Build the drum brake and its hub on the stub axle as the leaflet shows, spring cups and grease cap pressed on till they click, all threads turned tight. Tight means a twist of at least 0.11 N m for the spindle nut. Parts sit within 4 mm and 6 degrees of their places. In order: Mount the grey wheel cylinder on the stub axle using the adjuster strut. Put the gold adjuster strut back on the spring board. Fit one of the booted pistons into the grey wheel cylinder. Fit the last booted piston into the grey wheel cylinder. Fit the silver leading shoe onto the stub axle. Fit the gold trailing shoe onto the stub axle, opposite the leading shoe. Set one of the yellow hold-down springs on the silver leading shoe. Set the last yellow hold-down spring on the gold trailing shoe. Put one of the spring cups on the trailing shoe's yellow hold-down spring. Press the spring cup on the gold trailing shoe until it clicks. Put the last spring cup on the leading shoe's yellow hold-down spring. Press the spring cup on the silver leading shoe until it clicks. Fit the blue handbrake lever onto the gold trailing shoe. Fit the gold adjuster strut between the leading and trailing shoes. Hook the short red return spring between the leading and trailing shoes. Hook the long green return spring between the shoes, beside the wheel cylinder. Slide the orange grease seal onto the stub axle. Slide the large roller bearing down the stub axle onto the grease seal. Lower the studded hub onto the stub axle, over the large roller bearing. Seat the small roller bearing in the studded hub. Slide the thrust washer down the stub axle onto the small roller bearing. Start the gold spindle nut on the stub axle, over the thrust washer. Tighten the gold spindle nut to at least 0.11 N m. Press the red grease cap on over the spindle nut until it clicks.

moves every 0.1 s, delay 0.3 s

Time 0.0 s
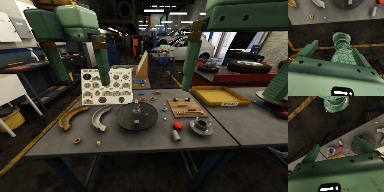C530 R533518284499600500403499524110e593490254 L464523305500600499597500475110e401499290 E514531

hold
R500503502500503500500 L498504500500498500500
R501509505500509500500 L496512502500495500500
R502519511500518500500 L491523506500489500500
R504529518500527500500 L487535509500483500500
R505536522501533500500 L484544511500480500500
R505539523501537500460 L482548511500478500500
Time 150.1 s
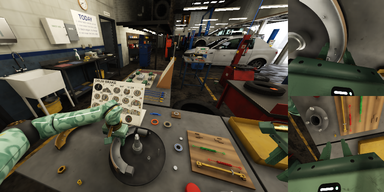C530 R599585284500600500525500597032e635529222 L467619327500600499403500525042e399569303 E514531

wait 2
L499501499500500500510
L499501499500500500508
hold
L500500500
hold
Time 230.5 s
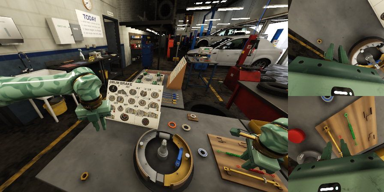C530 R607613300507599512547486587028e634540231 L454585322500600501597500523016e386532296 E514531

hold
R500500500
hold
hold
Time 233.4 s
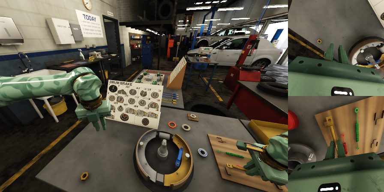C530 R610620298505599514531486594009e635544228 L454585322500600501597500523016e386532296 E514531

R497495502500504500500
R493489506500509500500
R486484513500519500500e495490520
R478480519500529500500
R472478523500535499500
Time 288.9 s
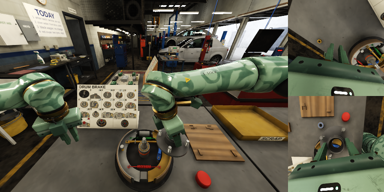C530 R526576309534594506522499402057e580516297 L433585308500600500589500546016e373531265 E500531

R461501513501482500500e467499501
R472514510501487500500e476508504
R483523506501492501500e486517507
R493522502500496501500e493515506
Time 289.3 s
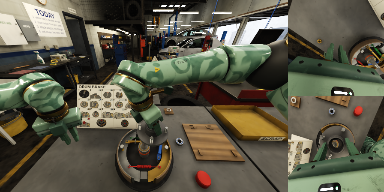C530 R508572315530594516550499413057e564511297 L433585308500600500589500546016e373532265 E500531

R498514501e497508503
R499505500
hold
R500496499
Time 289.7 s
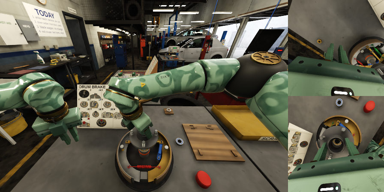C530 R501582317527594519559500419057e557517300 L433585308500600500589500546016e373532265 E500531

hold
hold
hold
hold
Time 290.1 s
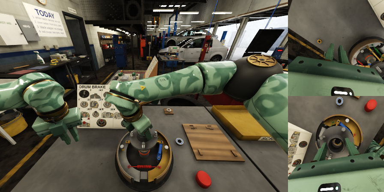C530 R501584317527594519559500419057e556518300 L433585308500600500589500546016e373531265 E500531

R501495498
hold
hold
hold
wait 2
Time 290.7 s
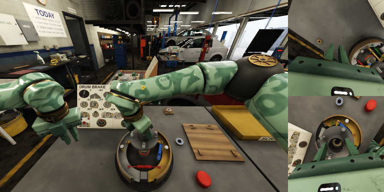C530 R502583317527594519559500419057e557518300 L433585308500600500589500546016e373532265 E500531

hold
R500497499
R500499500
R500502500
R500505499
R500508498
R500510498
R500513498
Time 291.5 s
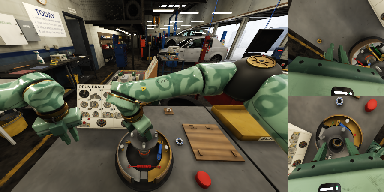C530 R502585318527594519559500419057e557519300 L433585308500600500589500546016e373531265 E500531

R499515498
R499515498
R500513498
R500509498
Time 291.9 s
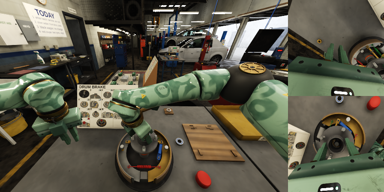C530 R502591318527594519559500419057e556523302 L433585308500600500589500546016e373531265 E500531

R500504498
R500500499
hold
R500498499
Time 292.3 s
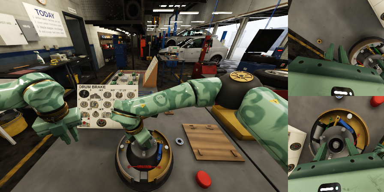C530 R502599317527594519559500419057e556528303 L433585308500600500589500546016e373532265 E500531

hold
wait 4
R500502499500500500510
R500502499500500500508
hold
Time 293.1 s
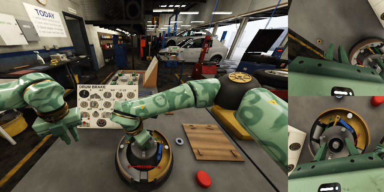C530 R502599317527594520559500419057e555528303 L433585308500600501589500546016e373532265 E500531

hold
hold
hold
R501493500
R501485500
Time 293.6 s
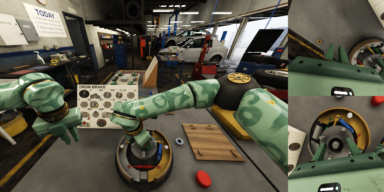C530 R502600317527594520559500419065e555528303 L433585308500600501589500546016e373532265 E500531

R504477501500501500500
R509473503499503501500
R521480508498507504500
R534492513497512506495
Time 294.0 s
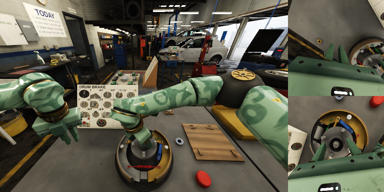C530 R502596318527594520559500419065e556526303 L433585308500600501589500546016e373532265 E500531

R543506516496515507500
R547517518496516507500
R547524519497516508500
R545527518498516508500
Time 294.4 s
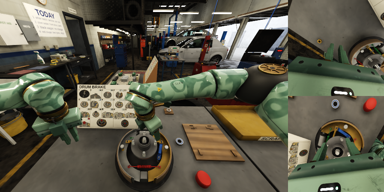C530 R513589322523596513547501412060e567523302 L433585308500600501589500546016e373532265 E500531

R544530517498515507500
R543532517498515507500
R541531517499514508500
R537529516500513507500
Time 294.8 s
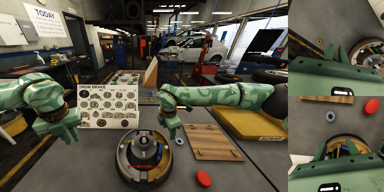C530 R533600330513599504524500403060e588533299 L433585308500600501589500546016e373532265 E500531

R528522512500510505500
R517513507500506503500
R508505504501503501500
hold
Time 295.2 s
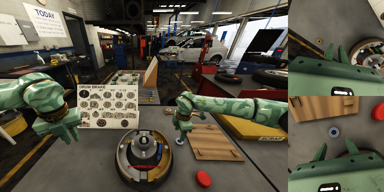C530 R551614338503600500504500400060e602544293 L433585308500600501589500546016e373532265 E500531

hold
hold
hold
hold
R499500500
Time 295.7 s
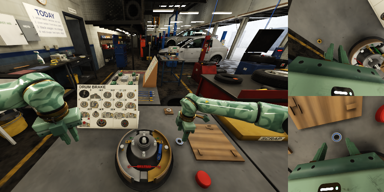C530 R554616339501600501500501400060e605547291 L433585308500600501589500546016e373532265 E500531

hold
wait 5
R499512498500500501500
R499524497499500501500
R500526498
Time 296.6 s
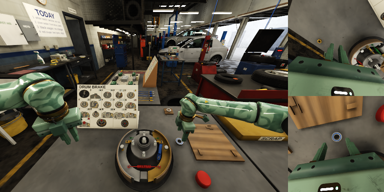C530 R554616339501600501500501400060e605547292 L433585308500600501589500546016e373532265 E500531

R500522499
R499517498
R500512499
R500506500
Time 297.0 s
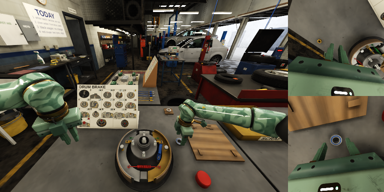C530 R553626339500600499500499400060e604551292 L433585308500600501589500546016e373532265 E500531

hold
hold
R500499499500500500473
hold
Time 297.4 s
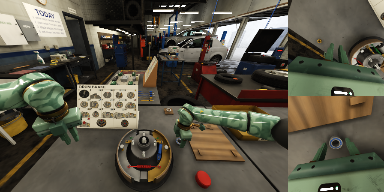C530 R553630339500600500500500400060e603555292 L433585308500600501589500546016e373532265 E500531

hold
hold
hold
hold
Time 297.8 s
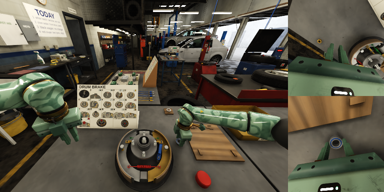C530 R553630339500600499500499400041e603555292 L433585308500600501589500546016e373532265 E500531

R500492500500500500490
R498483499
R492471496500498500500
R484460493500495500500
R475454490500493500500
R467451486500491500500
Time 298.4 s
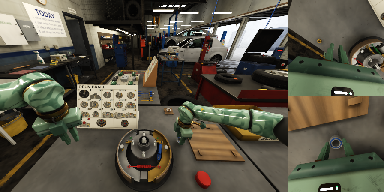C530 R552625338500600500500500400041e604553292 L433585308500600501589500546016e373532265 E500531

R462453484500490500500
R459456483499489500500
R455460480499488500500
R452464479500487500500
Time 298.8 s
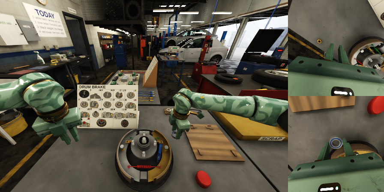C530 R540605333500600501512501401041e601543294 L433585308500600501589500546016e373532265 E500531

R450470479500486500500
R449475478500486501500e461481509
R454487480500488501500
R462498483500490501500
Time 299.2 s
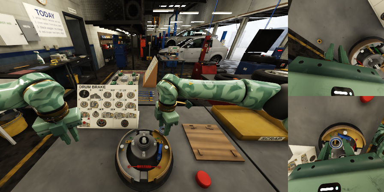C530 R520588325500600500531500405041e589533299 L433585308500600500589500546016e373532265 E500531

R477507490500493501500
R490510495
R497506498
R499501499500500500500
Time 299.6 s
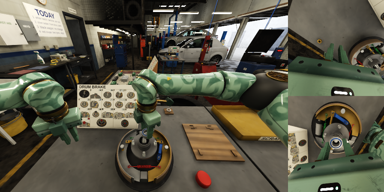C530 R502584317500600500547500412041e573528302 L433585308500600501589500546016e373531265 E500531

hold
hold
hold
hold
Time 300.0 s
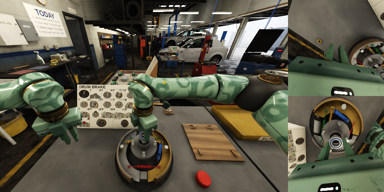C530 R500587316500600500548500412041e571529303 L433585308500600501589500546016e373531265 E500531

R501500500
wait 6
R501500500
R501502501
R501505500
R500508499
R500511499
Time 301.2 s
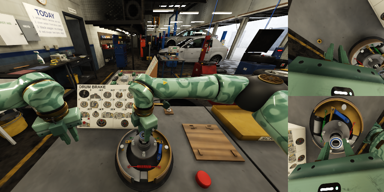C530 R501587317500600500548500412041e571529303 L433585308500600501589500546016e373531265 E500531

R500513499
R500512499
R500510499
R500506499
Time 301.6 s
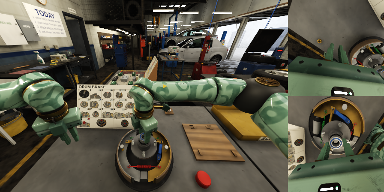C530 R501591317500600500548500412041e571532303 L433585308500600501589500546016e373532265 E500531

hold
R500499499
hold
R500499499500500500510
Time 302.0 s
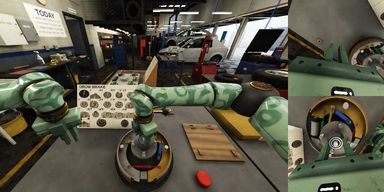C530 R501595317500600500548500412041e571534304 L433585308500600501589500546016e373531265 E500531

R500499499500500500507
hold
hold
hold
hold
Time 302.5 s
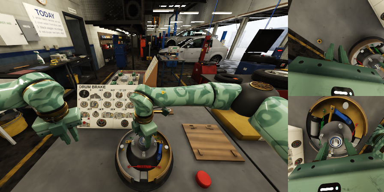C530 R501595317500600500548500412051e571534304 L433585308500600501589500546016e373531265 E500531

hold
R500494500
R502488501
R509484505
R518484510
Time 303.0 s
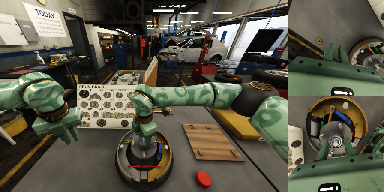C530 R501595317500600500548500412048e571534304 L433585308500600501589500546016e373531265 E500531

R529490518
R538500525
R542507528
R542510527
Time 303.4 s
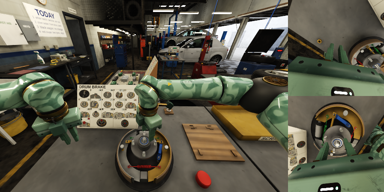C530 R506588320500600500548500412048e574531303 L433585308500600501589500546016e373532265 E500531

R541511526
R539511525
R529509518
R519505512
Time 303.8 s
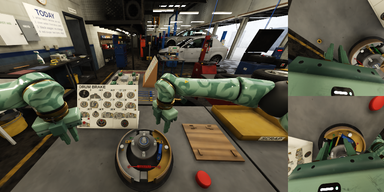C530 R524592332499600500548500412048e587532300 L433585308500600501589500546016e373532265 E500531

R509502505
hold
hold
hold
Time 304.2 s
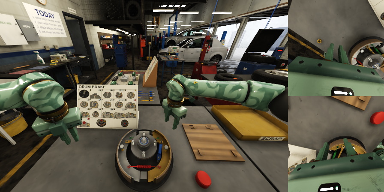C530 R535595339499600500548500412048e593534297 L433585308500600501589500546016e373532265 E500531

hold
hold
R499499500
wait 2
R500499499
hold
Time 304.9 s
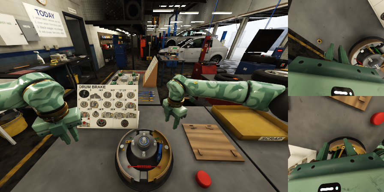C530 R535595340500600500548500412048e593534297 L433585308500600501589500546016e373532265 E500531

B500500501
B500497509
B500492524
B499487541
B499482554
B500480561
B500480563
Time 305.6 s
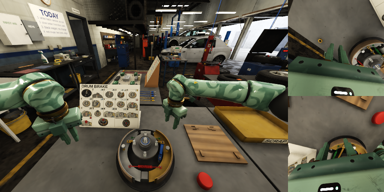C530 R535595339500600500548500412048e593534297 L433585308500600500589500546016e373531265 E500531

B499480562
B499482554
B500486542
B500491527
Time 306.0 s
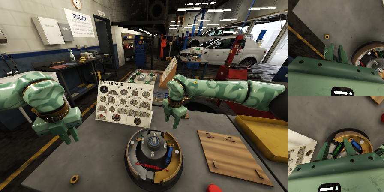C530 R535595339500600500548500412048e593534297 L433585308500600501589500546016e373532265 E500531

hold
hold
hold
hold
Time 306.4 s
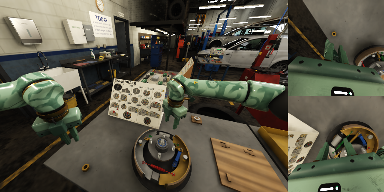C530 R535595339500600500548500412048e593534297 L433585308500600501589500546016e373532265 E500531

hold
hold
hold
R507501504501498498500
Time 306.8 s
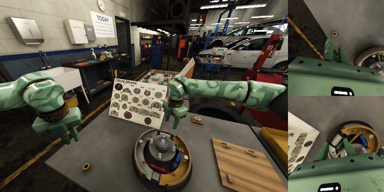C530 R535595339500600500548500412048e593534297 L433585308500600501589500546016e373532265 E500531

R516504510502495496500
R529508518504492494500
R539511525505488492508
R545512530507486491500
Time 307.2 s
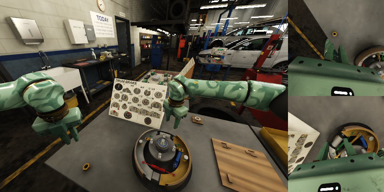C530 R538596341502600501550500413048e593533297 L433585308500600501589500546016e373532265 E500531

R546512531508486490500
R546512532509486491500
R546513532509486491500
R547513532510485491500
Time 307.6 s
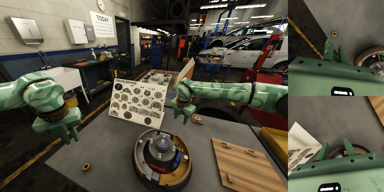C530 R555601352512599511565500424048e596534296 L433585308500600501589500546016e373531265 E500531

R546512533510485492500
R546513533511485493500
R544512533511486494500
R542511531511486494500
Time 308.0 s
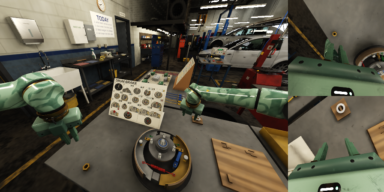C530 R575606367521594528580500440056e601537294 L433585308500600501589500546016e373531265 E500531

R539510529511487495500
R529508522509490497500
R519505514506494498500
R508501507504497499500
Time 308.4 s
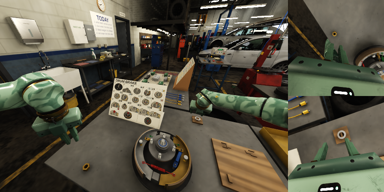C530 R594612381522586546591500458056e606544291 L433585308500600501589500546016e373531265 E500531

R502499502
hold
R500500500500500500500
hold
